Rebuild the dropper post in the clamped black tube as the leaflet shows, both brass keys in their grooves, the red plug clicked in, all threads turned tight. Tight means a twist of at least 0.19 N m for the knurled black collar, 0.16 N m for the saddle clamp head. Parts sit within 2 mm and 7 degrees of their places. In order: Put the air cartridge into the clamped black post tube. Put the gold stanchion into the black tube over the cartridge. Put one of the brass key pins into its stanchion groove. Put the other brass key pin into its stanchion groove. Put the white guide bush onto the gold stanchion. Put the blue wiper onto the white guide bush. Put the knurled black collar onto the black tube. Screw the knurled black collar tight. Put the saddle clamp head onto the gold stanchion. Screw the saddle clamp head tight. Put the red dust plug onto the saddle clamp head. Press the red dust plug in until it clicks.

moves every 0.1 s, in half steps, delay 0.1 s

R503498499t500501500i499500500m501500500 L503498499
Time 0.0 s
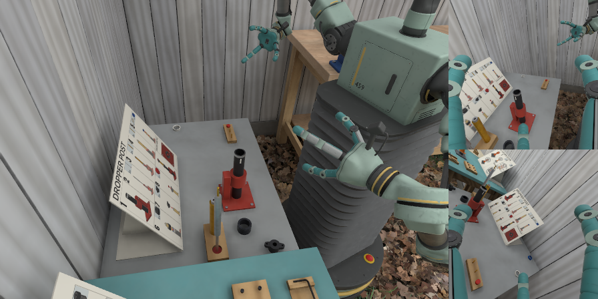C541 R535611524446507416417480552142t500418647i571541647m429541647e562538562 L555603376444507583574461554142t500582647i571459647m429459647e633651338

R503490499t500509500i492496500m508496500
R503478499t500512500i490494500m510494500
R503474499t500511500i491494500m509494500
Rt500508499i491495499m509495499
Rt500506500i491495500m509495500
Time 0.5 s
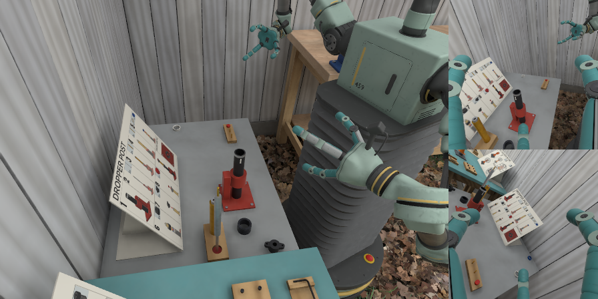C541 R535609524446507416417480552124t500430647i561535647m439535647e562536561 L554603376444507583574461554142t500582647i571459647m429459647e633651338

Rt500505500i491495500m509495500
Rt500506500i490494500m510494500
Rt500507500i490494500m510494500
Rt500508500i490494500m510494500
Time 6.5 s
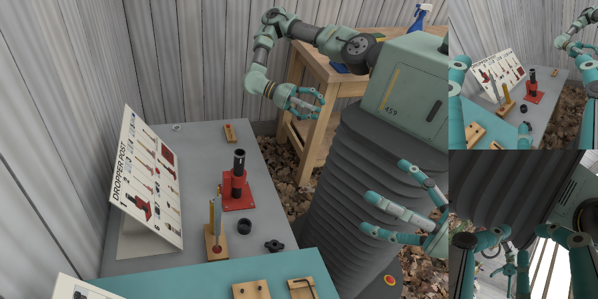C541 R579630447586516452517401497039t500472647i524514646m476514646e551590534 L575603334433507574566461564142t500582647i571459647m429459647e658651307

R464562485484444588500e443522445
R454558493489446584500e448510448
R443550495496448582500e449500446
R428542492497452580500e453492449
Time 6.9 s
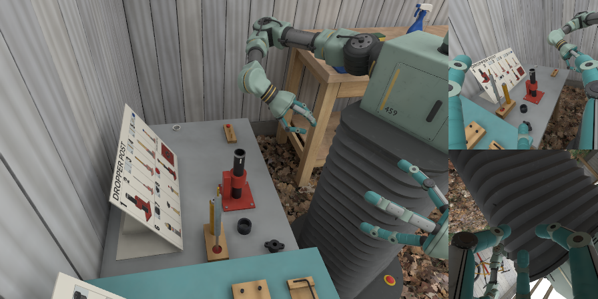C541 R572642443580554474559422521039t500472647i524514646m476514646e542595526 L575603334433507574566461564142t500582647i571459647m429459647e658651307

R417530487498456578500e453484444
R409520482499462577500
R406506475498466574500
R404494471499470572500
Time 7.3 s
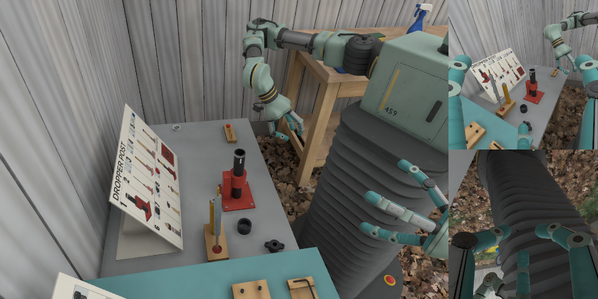C541 R559649442555583490579453540039t500472647i524514646m476514646e535593518 L575603334433507574566461564142t500582647i571459647m429459647e658651307

R406482468497474568500e468472452
R409474467498478564500e470468455
R418468468497482558500e478464461
R425464471499484552500
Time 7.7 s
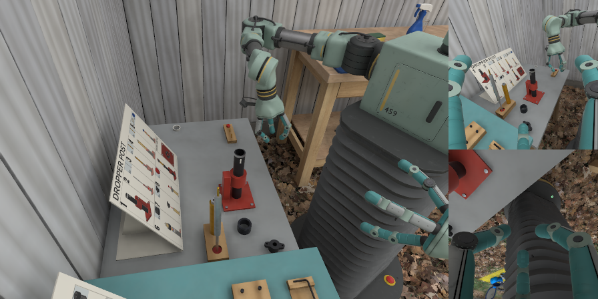C541 R543648438521598495584485553039t500472647i524514646m476514646e530590511 L575603334433507574566461564142t500582647i571459647m429459647e658651307

R434462472497486547500
R445462475498490539500
R456466480498492532500
R467472485499494526500
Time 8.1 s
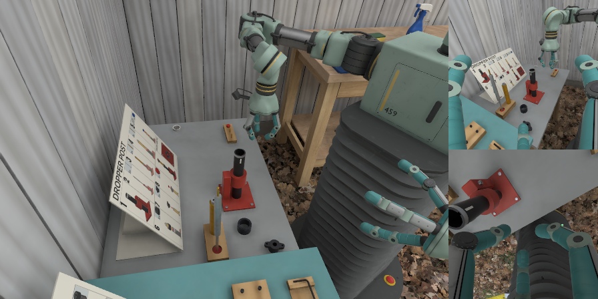C541 R530643433495600494580507560039t500472647i524514646m476514646e527585507 L575603334433507574566461564142t500582647i571459647m429459647e658651307

R476478489499496519500
R487486494499498512500
hold
hold
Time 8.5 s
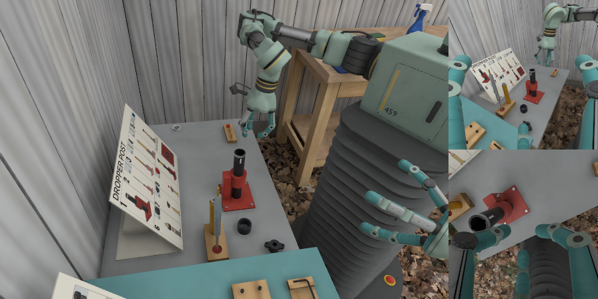C541 R525639431483598493577517561039t500472647i524514646m476514646e526583504 L575603334433507574566461564142t500582647i571459647m429459647e658651307

hold
R496490485499500502500
R489484466496500502500
R477470434494500506500
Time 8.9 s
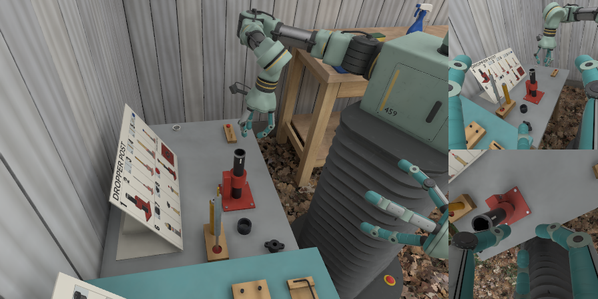C541 R525639431482598493577518562039t500472647i524514646m476514646e526583504 L575603334433507574566461564142t500582647i571459647m429459647e658651307

R467460405491500506500
R458448380490498508500
R452442364487498508500
R449440354487498508500
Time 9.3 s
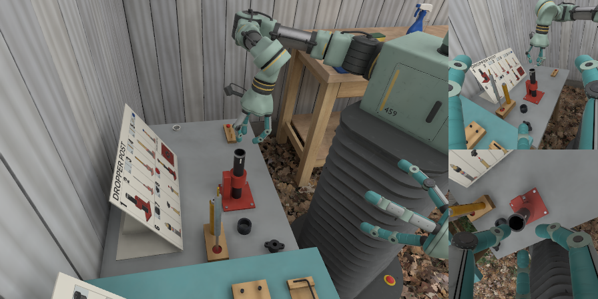C541 R520634418480597489576522561039t500472647i524514646m476514646e522580493 L575603334433507574566461564142t500582647i571459647m429459647e658651307

R447440353488500507500
R449440354493500503500
R449442357498500496500
R450448360506500487500
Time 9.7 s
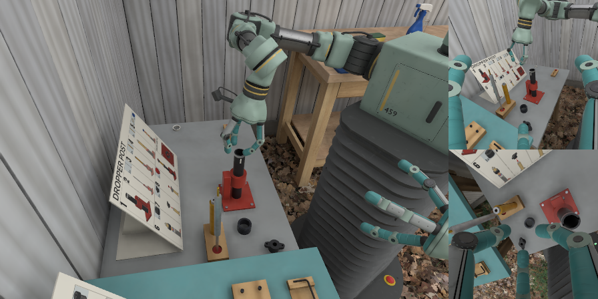C541 R510624391477596484575528560039t500472647i524514646m476514646e517575474 L575603334433507574566461564142t500582647i571459647m429459647e658651307

R449454364512500482500
R454462382516500477500
R462468399517500478500
R467474417517500478500
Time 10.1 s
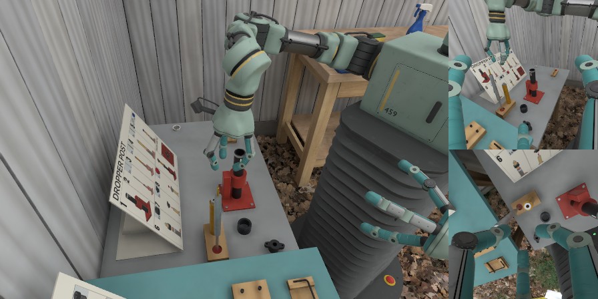C541 R502617370488599491577516562039t500472647i524514646m476514646e519569449 L575603334433507574566461564142t500582647i571459647m429459647e658651307

R473478433515500481500
R480482450511500483500
R489486471507500490500
hold
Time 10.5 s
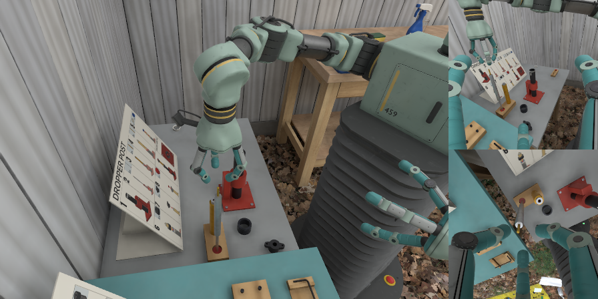C541 R498614360499600499578501563039t500472647i524514646m476514646e526565426 L575603334433507574566461564142t500582647i571459647m429459647e658651307

hold
hold
hold
hold
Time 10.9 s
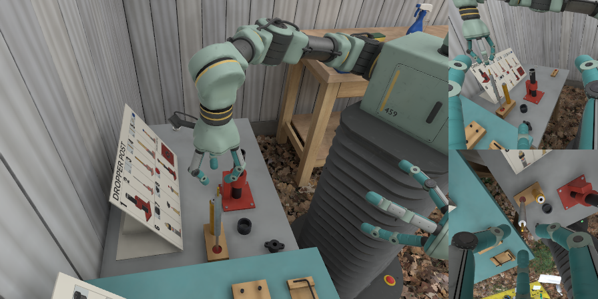C541 R498614358500600500578500563039t500472647i524514646m476514646e529564422 L575603334433507574566461564142t500582647i571459647m429459647e658651307

hold
hold
R503500507
R502500508
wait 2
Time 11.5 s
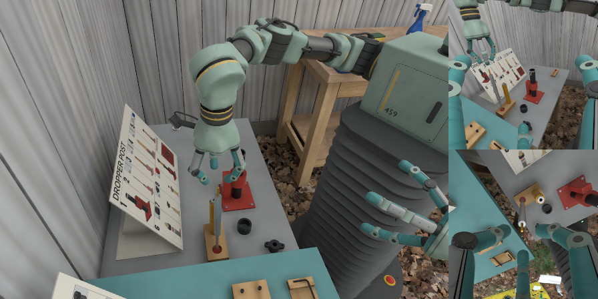C541 R498614359500600500578500562039t500472647i524514646m476514646e529564422 L575603334433507574566461564142t500582647i571459647m429459647e658651307

hold
R507512500
R511528495
R511552495
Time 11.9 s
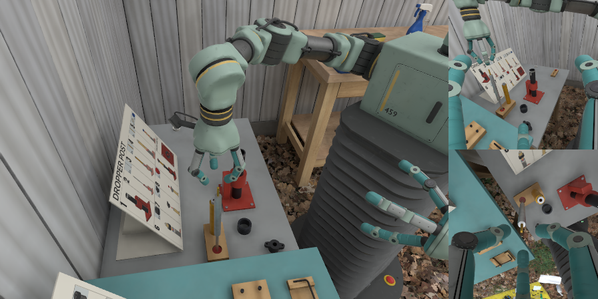C541 R498614359500600500578500562039t500472647i524514646m476514646e528564422 L575603334433507574566461564142t500582647i571459647m429459647e658651307

R509570497500502500500
R507586500
R504590501
R502592504
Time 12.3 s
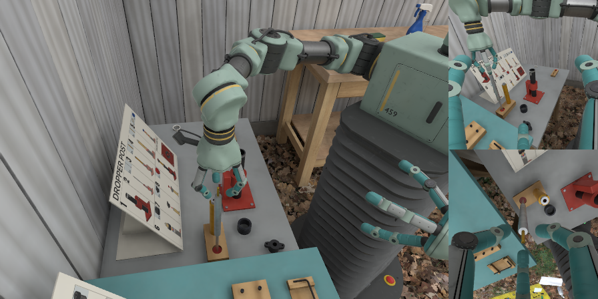C541 R499626358500600501578500562039t500472647i524514646m476514646e527570423 L575603334433507574566461564142t500582647i571459647m429459647e658651307

R502588504
R502574504
R502556504
R502532504
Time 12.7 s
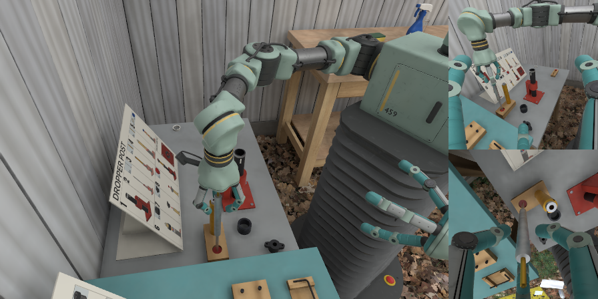C541 R499639358500600500579500562039t500472647i524514646m476514646e525579424 L575603334433507574566461564142t500582647i571459647m429459647e658651307

R502516504
hold
hold
hold
Rt500505500i497498500m503498500
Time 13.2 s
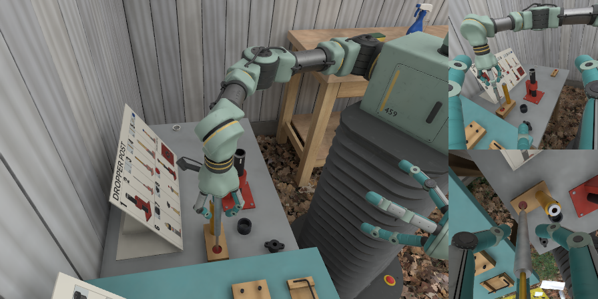C541 R499643358500600500579500562039t500472647i524514646m476514646e524582424 L575603334433507574566461564142t500582647i571459647m429459647e658651307

Rt500513500i490494500m510494500
Rt500513500i490494500m510494500
Rt500502499i498499499m502499499
Rt500506497i492496496m508496496
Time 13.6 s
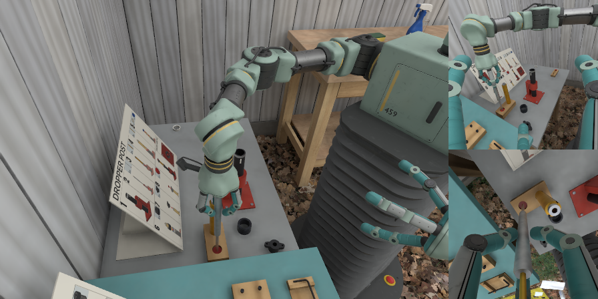C541 R499643358500600500579500562022t500483647i517509647m483510647e524582424 L575603334433507574566461564142t500582647i571459647m429459647e658651307

Rt500511495i487493493m513493493
Rt500515494i483491492m517491492
hold
R502494504t500511495
R502482504i486492492
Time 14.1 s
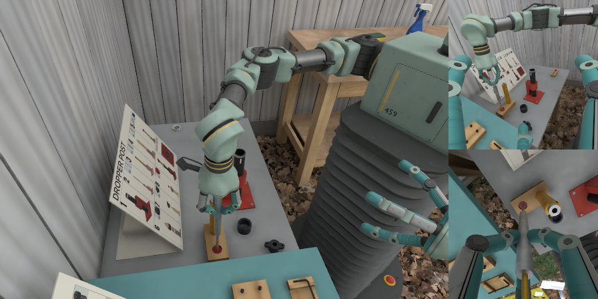C541 R499643358500600500579500562012t500487645i513507645m487508645e524582424 L575603334433507574566461564142t500582647i571459647m429459647e658651307

R501466503
R501446503
R504432505
R518420517
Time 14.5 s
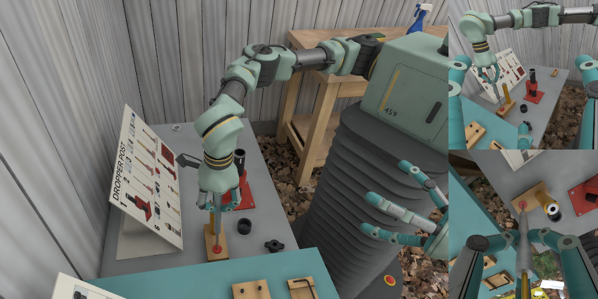C541 R499641358500600500579500562012t500487646i513507645m487508645e524580424 L575603334433507574566461564142t500582647i571459647m429459647e658651307

R534412532
R553406550
R566402564
R574400572
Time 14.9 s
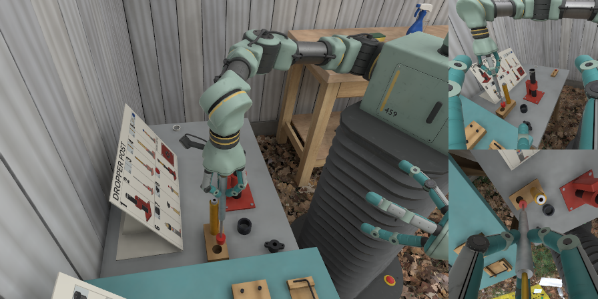C541 R503627361500600500579500562012t500487646i513507645m487508645e524572429 L575603334433507574566461564142t500582647i571459647m429459647e658651307

R577400576
R572398583
R565396590
R549396603
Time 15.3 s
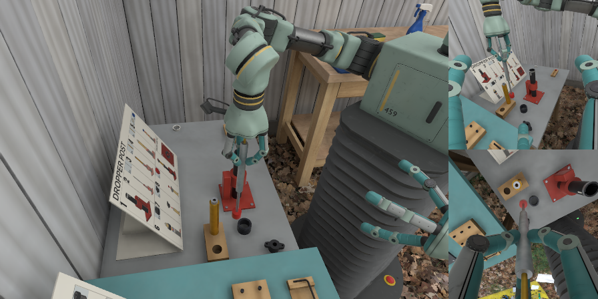C541 R514612372499600500578501562012t500487646i513507645m487507645e522562442 L575603334433507574566461564142t500582647i571459647m429459647e658651307

R532398616
R511404630
R492410640
R478418640
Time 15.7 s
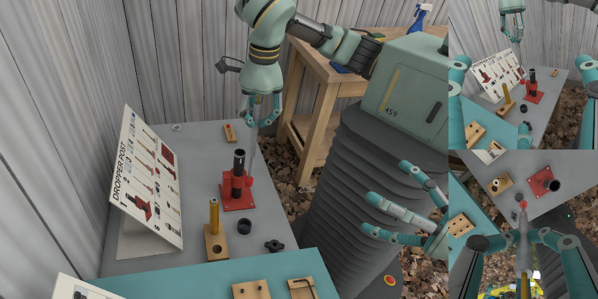C541 R520598386499600500579501562012t500487646i513507645m487507645e523552458 L575603334433507574566461564142t500582647i571459647m429459647e658651307

R472430631
R478458601
R485486569
R493502536500500500500
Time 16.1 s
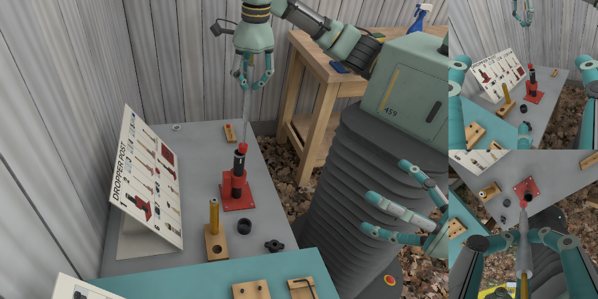C541 R517585408500600500579500562012t500487646i513507645m487507645e527546477 L575603334433507574566461564142t500582647i571459647m429459647e658651307

R497504515
hold
hold
hold
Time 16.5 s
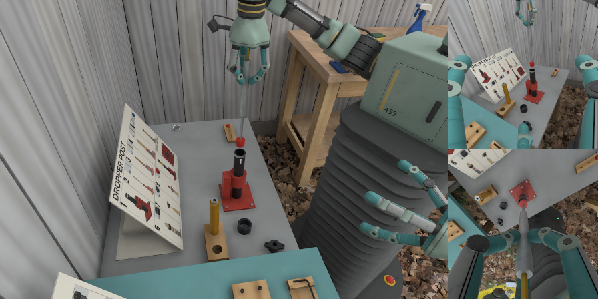C541 R515585414500600500579500562012t500487646i513507645m487507645e528547481 L575603334433507574566461564142t500582647i571459647m429459647e658651307

hold
hold
hold
R503496499
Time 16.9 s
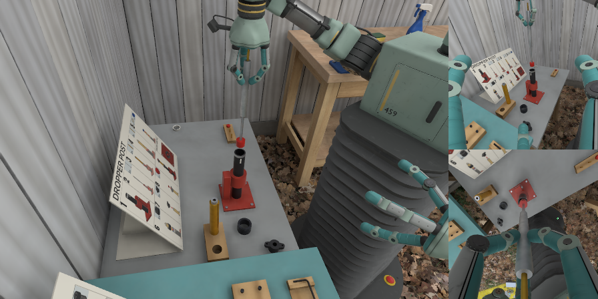C541 R515585414500600500579500562012t500487646i513507645m487507645e528547481 L575603334433507574566461564142t500582647i571459647m429459647e658651307

hold
hold
R503504499
R504512498
R502520497
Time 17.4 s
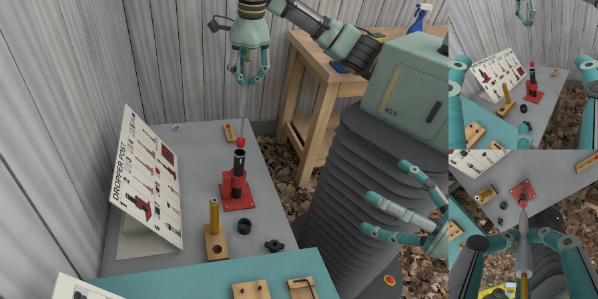C541 R515586414500600500579500562012t500487646i513507645m487507645e528547481 L575603334433507574566461564142t500582647i571459647m429459647e658651307

R502522497
R502516497
hold
hold
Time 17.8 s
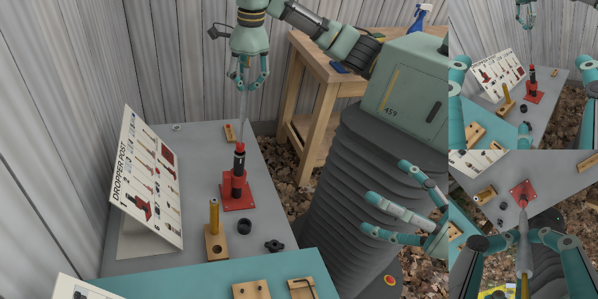C541 R515589413500600500579500562012t500487646i513507645m487507645e526550480 L575603334433507574566461564142t500582647i571459647m429459647e658651307

hold
R502502501
R502510501e490516493
R502518501e489520495
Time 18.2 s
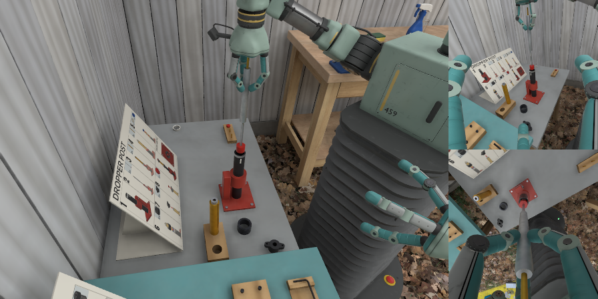C541 R515590413500600500579500562012t500487646i513507645m487507645e526550480 L575603334433507574566461564142t500582647i571459647m429459647e658651307

R502520501
hold
hold
R503500502
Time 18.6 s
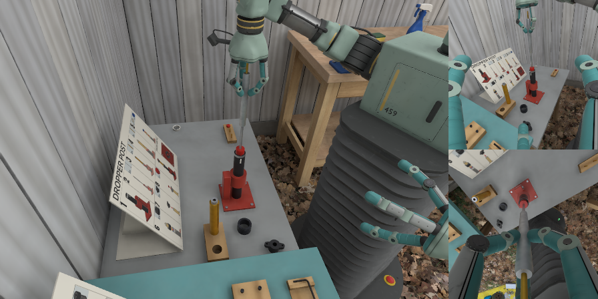C541 R515593413500600500579500562012t500487646i513507645m487507645e525553481 L575603334433507574566461564142t500582647i571459647m429459647e658651307

hold
hold
hold
R502512501
R502530501
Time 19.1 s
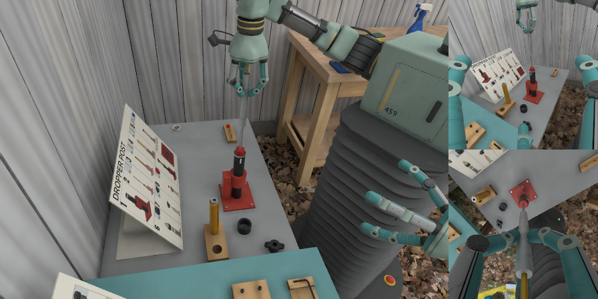C541 R515593413500600500579500562012t500487646i513507645m487507645e525553481 L575603334433507574566461564142t500582647i571459647m429459647e658651307

R502562501
R502586501
R502604501
R502612501
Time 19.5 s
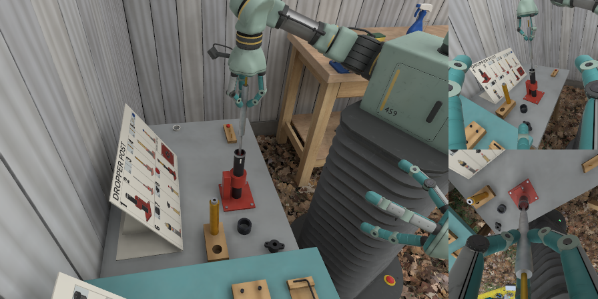C541 R515604413500600500579500562012t500487646i513507645m487507645e523558482 L575603334433507574566461564142t500582647i571459647m429459647e658651307

R501616503
R502616504
R502610504501500498500
R503600502
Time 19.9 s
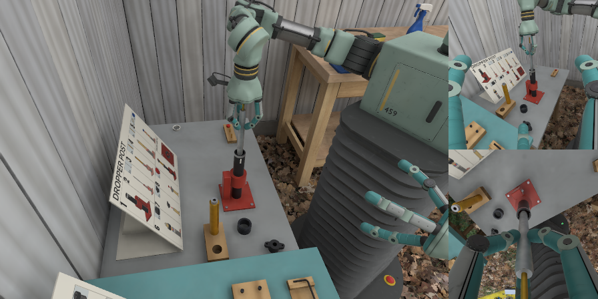C541 R515622413500600500579500562012t500487646i513507645m487507645e520569483 L575603334433507574566461564142t500582647i571459647m429459647e658651307

R502580501
R502558501
R502530501
R504512501i485493492m515492491
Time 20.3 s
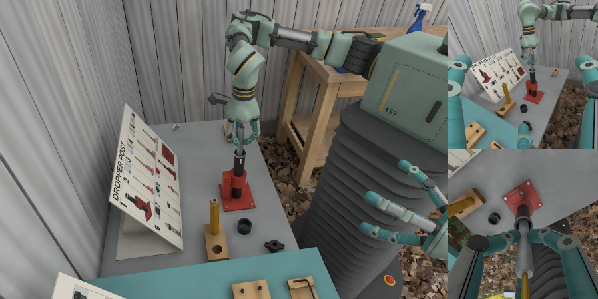C541 R515636413501600500579499562012t500487646i513507645m487507645e519577484 L575603334433507574566461564142t500582647i571459647m429459647e658651307

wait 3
R502498501t500508496i489494494m512494494
Rt500503499i496498498m504498498
Rt500499500i501500500m499500500
Rt500498500i502501500m498501500
Rt500497500i503502500m498502500
